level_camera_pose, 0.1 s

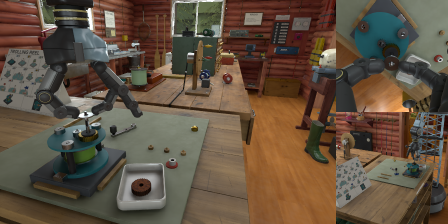R -177 164 409, 0 100 0, 90 -1 44, 23, tips 0 -25 158, 30 106 171, 0 21 160, -30 106 171. Camera 1223, 0 35 93, 100 -1 0
R456541352500600500590499544023t500500500i500500500m500500500r500500500

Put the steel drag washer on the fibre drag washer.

R456546352500600500590500544007t500502499m500497499
